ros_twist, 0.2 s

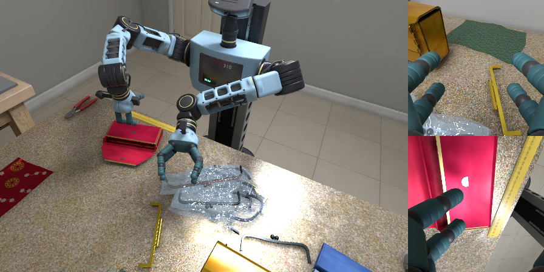R 492 -177 120, -29 -9 -95, -90 -30 30, 95, tips 19 -20 131, 19 92 115, -19 92 115, -19 -20 131. L 672 135 176, 89 35 -31, 36 -93 0, 70, tips 19 43 131, 19 -43 131, -19 -43 131, -19 43 131. Camera 1048 374 738, -67 -30 -68, -46 89 5

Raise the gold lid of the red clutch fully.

right_twist: {linear: {x: 0.053, y: 0.022, z: -0.141}, angular: {x: -0.01, y: 0.00, z: -0.06}}
right_gripper: {position: 0.095}
right_thumb: {thumb_x: 0.000, thumb_y: 0.000, thumb_z: 0.000}
right_index: {index_x: 0.000, index_y: 0.000, index_z: 0.000}
right_middle: {middle_x: 0.000, middle_y: 0.000, middle_z: 0.000}
right_ring: {ring_x: 0.000, ring_y: 0.000, ring_z: 0.000}
left_twist: {linear: {x: 0.000, y: 0.000, z: 0.000}, angular: {x: 0.00, y: 0.00, z: 0.00}}
left_gripper: {position: 0.070}
left_thumb: {thumb_x: 0.000, thumb_y: 0.000, thumb_z: 0.000}
left_index: {index_x: 0.000, index_y: 0.000, index_z: 0.000}
left_middle: {middle_x: 0.000, middle_y: 0.000, middle_z: 0.000}
left_ring: {ring_x: 0.000, ring_y: 0.000, ring_z: 0.000}
